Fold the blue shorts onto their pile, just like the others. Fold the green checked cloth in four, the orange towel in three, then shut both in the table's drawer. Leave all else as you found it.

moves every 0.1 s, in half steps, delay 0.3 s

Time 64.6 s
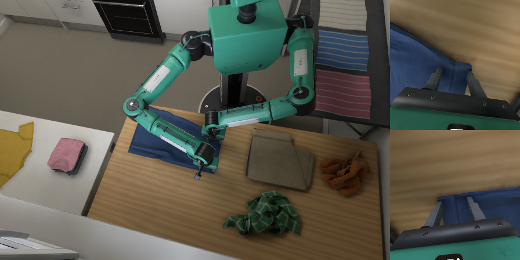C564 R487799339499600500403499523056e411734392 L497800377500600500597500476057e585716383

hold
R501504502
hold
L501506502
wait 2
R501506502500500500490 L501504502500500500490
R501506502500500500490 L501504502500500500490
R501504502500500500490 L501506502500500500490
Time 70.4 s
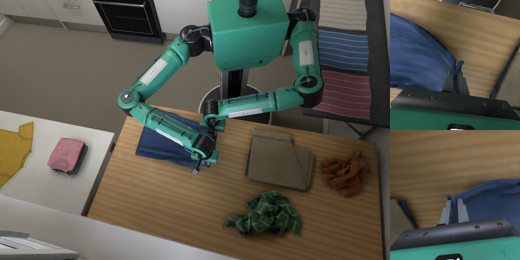C564 R487775339500600501403500523013e411721392 L496776377500600500597500477008e587701383

R501452502e502456499 L502452503e500458500
R503456500e503460498 L501456502e500462500
R503456500e503460498 L501456502e500462500
R501456502e502458499 L502456503e500460500
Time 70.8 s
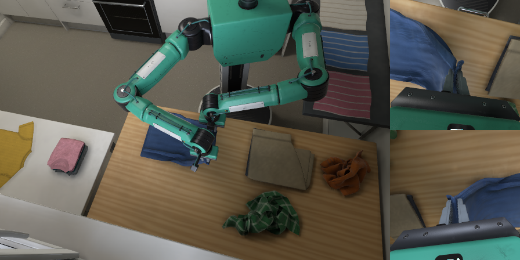C564 R487764340500600501403500523013e411710392 L497765377500600500597500477008e587690383

R501454502e502458499 L502454503e500460500
R502456503e502460499 L502456503e500462500
R501456502e502462499 L502456503e500462500
R501458502e502462499 L502458503e500464500
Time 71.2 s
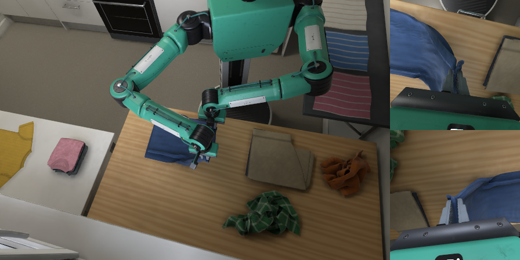C564 R487755339500600501403500523013e411701392 L497756377500600500597500477008e587681383

R501462502e502464499 L502462503e499466498
R502458503e503460498 L502458503e499464498
R504450502e503456498 L502450503e500456500
R503450500e503456498 L502452503e498456501
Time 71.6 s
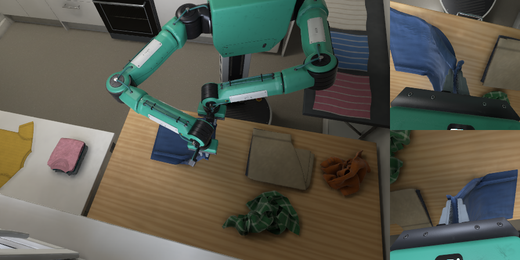C564 R487747339500600501403500523013e411693392 L497747377500600500597500477008e587672383

R501458502e502462499 L502458503e500464500
R501458502e502462499 L501458504e499466498
R501454502e502458499 L501454502e499460498
R501452502e502454499 L502452503e500456500
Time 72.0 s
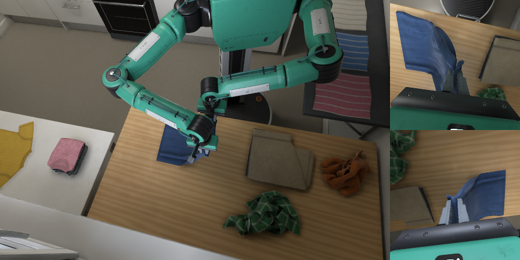C564 R487738339500600501403500523013e411684392 L497738377500600500597500477008e587663383

R502452503e502456499 L502452503e500458500
R502452503e502458499 L502452503e500458500
R501452502e503458498 L502452503e500458500
R501454502e503456498 L502454503e500458500
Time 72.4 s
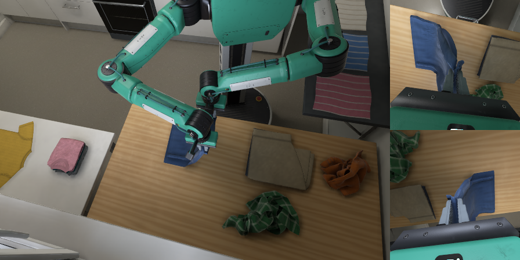C564 R487729339500600501403500523013e411675392 L496729377500600500597500477008e587654383

R502458503e503458498 L502458503e497460500
R504464502e503460498 L502466503e497464500
R504474502e503472498 L502474503e497476500
R501484502e502486499 L502484503e500486500
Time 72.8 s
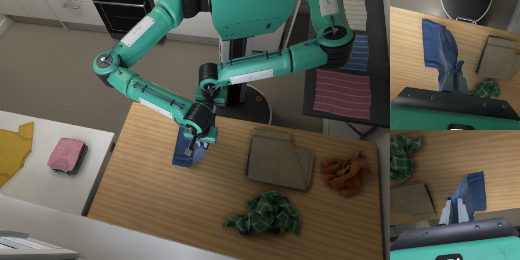C564 R487719339500600501403500523013e411665392 L496720377500600500597500477008e587645383

L502492503e500498500
hold
hold
hold
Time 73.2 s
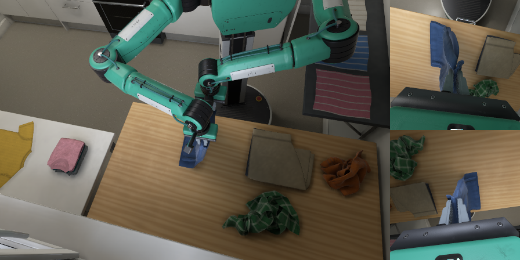C564 R487715339500600501403500523013e411659392 L496716377500600500597500477008e587639383

hold
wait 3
R502486503 L502486503
R502474503 L502472503
R504458502 L504458505
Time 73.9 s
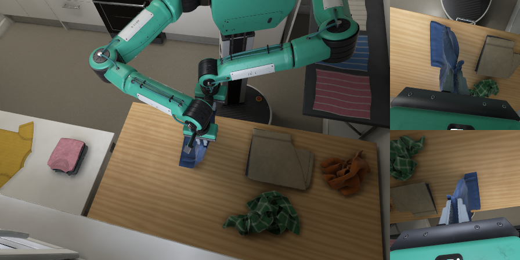C564 R487715339500600501403500523013e411659392 L496716377500600500597500477008e587638383

R507450503497502500500 L506450505
R510442503 L509444506501502502500
R510440503498502501500 L511440505
R514438502500504500500 L515440504500504500500e514468505
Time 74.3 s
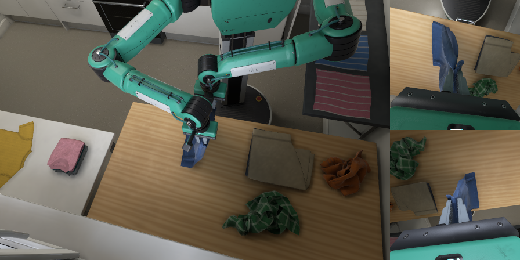C564 R487709339500600500403500523013e411658392 L497710377500600500597500477008e587636383

R515442504500508500500 L522442504500506500500
R519446506500512500500e513474488 L530444503500510500500e513486501
R523452508500514500500 L538450505500514500500e536480502
R526456509500516500500 L547458503500516500500e544478503
